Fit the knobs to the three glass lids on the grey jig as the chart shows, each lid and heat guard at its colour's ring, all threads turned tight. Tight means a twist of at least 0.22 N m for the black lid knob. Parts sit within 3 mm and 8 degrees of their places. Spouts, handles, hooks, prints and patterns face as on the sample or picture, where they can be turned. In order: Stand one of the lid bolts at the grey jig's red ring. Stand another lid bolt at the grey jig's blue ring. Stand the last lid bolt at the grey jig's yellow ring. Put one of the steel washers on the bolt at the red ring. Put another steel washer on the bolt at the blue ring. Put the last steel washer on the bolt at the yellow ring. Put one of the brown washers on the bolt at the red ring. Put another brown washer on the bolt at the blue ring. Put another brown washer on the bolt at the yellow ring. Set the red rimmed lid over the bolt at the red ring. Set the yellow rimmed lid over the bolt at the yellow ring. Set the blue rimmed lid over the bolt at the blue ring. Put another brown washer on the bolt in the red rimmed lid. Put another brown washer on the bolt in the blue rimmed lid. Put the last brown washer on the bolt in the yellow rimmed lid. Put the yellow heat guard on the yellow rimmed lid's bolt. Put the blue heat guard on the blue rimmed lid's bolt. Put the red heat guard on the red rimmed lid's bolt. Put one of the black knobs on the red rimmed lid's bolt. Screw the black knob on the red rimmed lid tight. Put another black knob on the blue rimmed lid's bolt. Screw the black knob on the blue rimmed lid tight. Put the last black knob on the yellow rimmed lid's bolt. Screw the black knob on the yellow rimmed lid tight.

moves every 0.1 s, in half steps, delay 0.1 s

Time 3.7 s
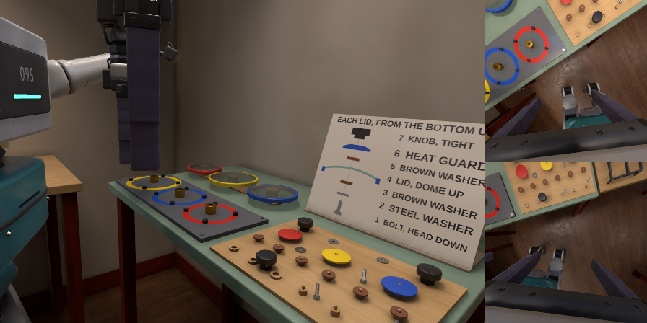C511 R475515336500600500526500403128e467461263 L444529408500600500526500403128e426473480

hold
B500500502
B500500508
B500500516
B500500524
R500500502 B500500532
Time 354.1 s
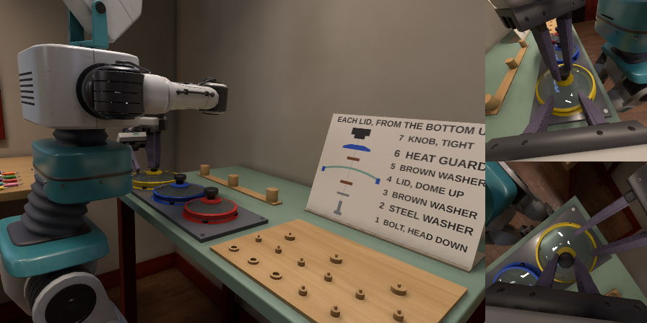C511 R423560522499600499531501595038e479498472 L414566534549564440422500437060e312501555

R502500500500608498500
R502500500500608500500
R502500500500606500500e502498500
R500500500500606498500
R500500500500608498500
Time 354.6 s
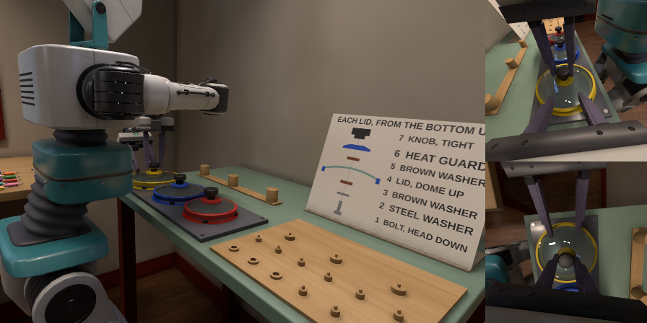C511 R423560522499600500594501535038e480498472 L414566534549563440422500437060e312501555

R500500500500608500500e502498500
R500500500500608500500
R500500500500608500500
R500500500500608500500e502498500
R500500500498604500500
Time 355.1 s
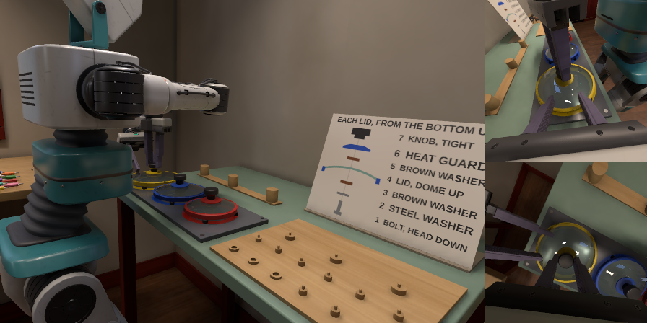C511 R423560522500600501573501431038e480498472 L414566534549564440422500437060e312501555

R500500500498580500500
R500500502500550500500
R500502502500526500500
R500502502500512500500
hold
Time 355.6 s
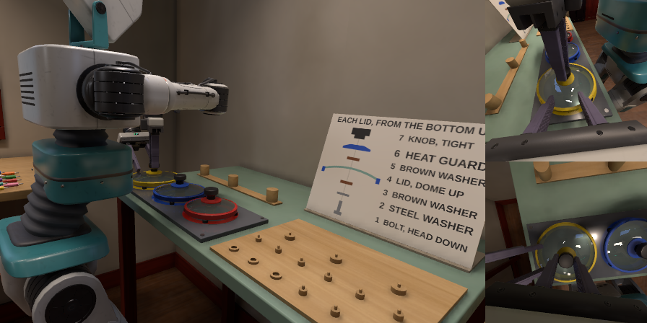C511 R423560522500600500540500408038e479498472 L414566535549564441423500437059e312501555

hold
R500502500500508500500
R500502500500516500500
R500502502500524500500
R500502502500530500500
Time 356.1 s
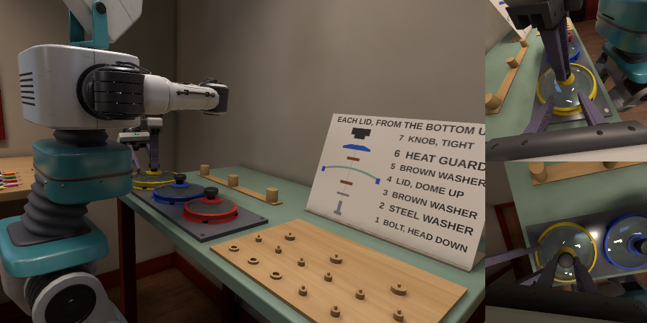C511 R423560522500600500531500405038e479498472 L414566535549564441423500437059e312501555

R500502502500532500500
R500502502500532500500e502494500
R500502502500528500500
R500502502500520500510
R500502502500516500500 L496500494
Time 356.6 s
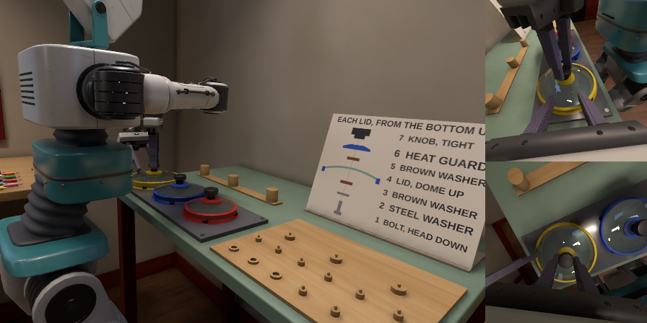C511 R423560522500600500510500400038e479497472 L414566535549564441423501437059e312501555

R500502502500512500500 L496490494
L498480498
L500478502
R500500498500502500500 L500486500
L500494500
